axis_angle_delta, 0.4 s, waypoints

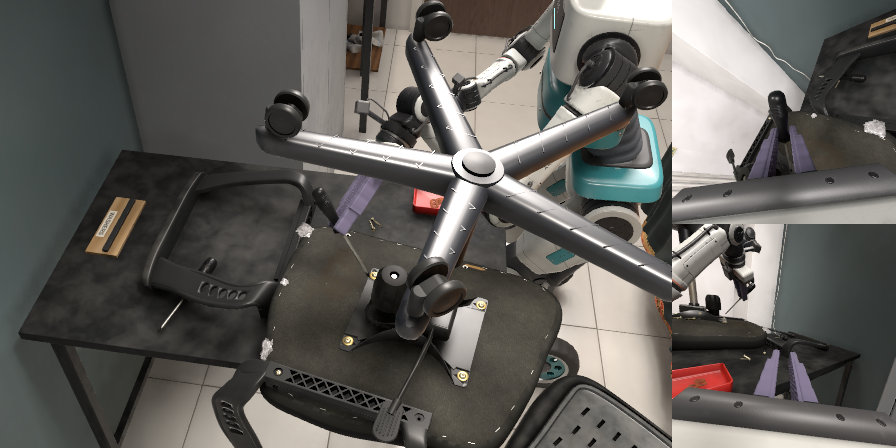R 455 169 828, 59 81 0, 81 -59 0, 18. L 498 600 960, 39 74 -55, 51 -67 -54, 21. Base. Camera 338 1448 1845, 13 -69 -72, -98 -21 2

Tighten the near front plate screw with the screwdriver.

right position: 0.0 0.0 0.0
left position: -2.9 -1.2 0.8; rotation: -0.06 -0.70 0.71 22.3; gripper: 0.0
base: 0.0 0.0 0.0
